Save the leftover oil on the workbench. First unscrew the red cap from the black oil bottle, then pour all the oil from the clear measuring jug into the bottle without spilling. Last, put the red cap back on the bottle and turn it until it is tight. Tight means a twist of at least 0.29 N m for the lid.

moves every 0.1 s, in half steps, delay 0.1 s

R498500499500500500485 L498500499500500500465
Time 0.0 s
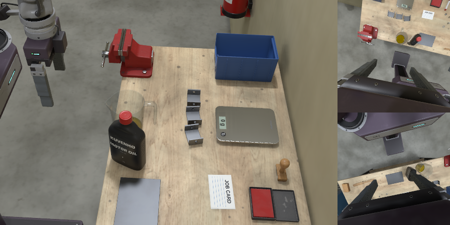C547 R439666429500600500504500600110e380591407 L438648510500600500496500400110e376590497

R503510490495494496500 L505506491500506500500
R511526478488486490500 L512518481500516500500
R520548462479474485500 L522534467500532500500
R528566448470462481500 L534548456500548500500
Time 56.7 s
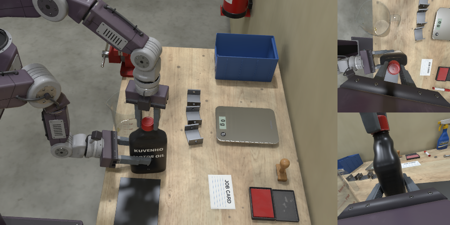C547 R493764457595528511512500401057e423682446 L492731457500600500592500461039e436636475

L498502499500604500500
L500502500500604500500
L500502500500606500500
L498502499502606501500
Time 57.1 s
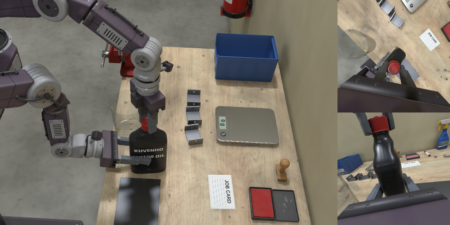C547 R493764457595528511512500401057e423682446 L492731457500600499539499408039e437636475

L498502499502604499500
L500502500501604498500
L500502500500606500500
L500502500501606498500
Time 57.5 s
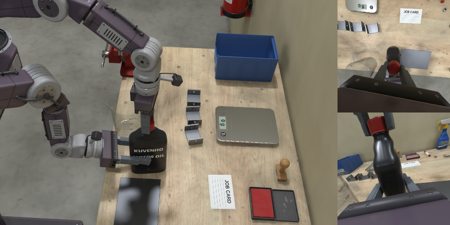C547 R492764457595528511512500401057e423682446 L492732457500600499464499407039e437637475

L501502498501606498500
L501500498501604498500
L501500498501604498500
L501500498501604498500
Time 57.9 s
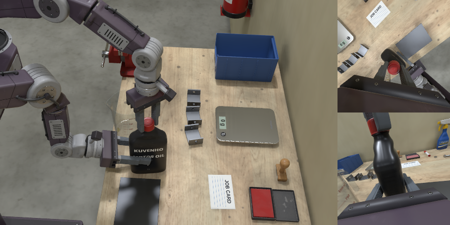C547 R492764457595527511512500401057e423682446 L492732457499600500409499458039e437637475

L501500498501596498500
L501500498501584498500
L499500498499568498500
L499500498499552498500
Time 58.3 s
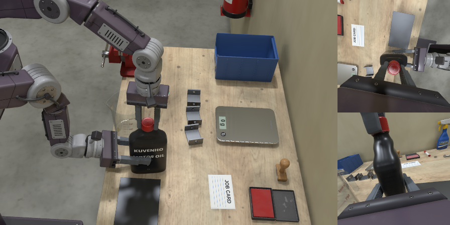C547 R492764457595527511512500401057e423682446 L492732457499600500403499523039e437637475

L501500498501542498500
L501500498501540498500
L501500498499540498500
L499500498499538498500
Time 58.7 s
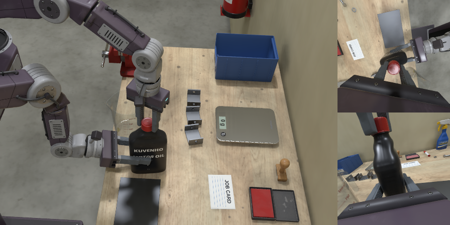C547 R492764457596527511511500401057e422682446 L492732457499600501414499551039e437637475

L499500498499536498500
L501500498499532498500
L501500498501522498500
hold
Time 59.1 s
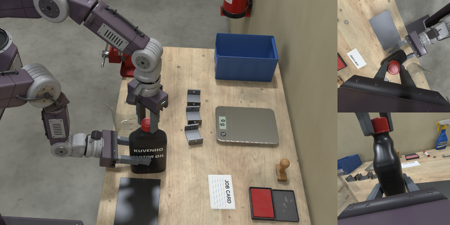C547 R492764457596527510511500401057e422682447 L492732457499600500427499569039e437637475

hold
hold
R498498501500496500538 L499500498499502498500
R496498501 L499500498499498498500
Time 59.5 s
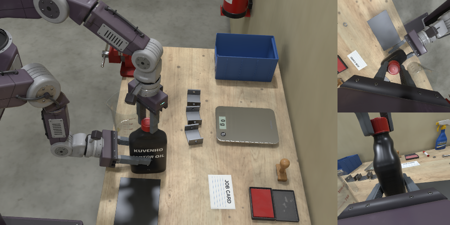C547 R492764457596527510510500401057e422682447 L492732457500600501428499569039e437637475

R482494499
R464490495
R443482493
R430478489
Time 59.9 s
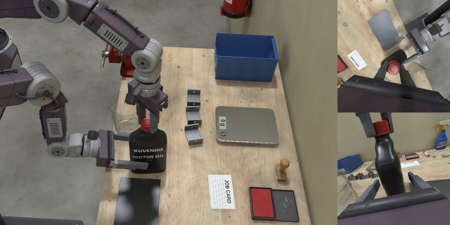C547 R487763457595528511512500401095e420680449 L492732457500600501427499569039e437637475

R426478482506498502500
R431478473514498502500
R441478453525500506500
R454476436534506510500 L499498498
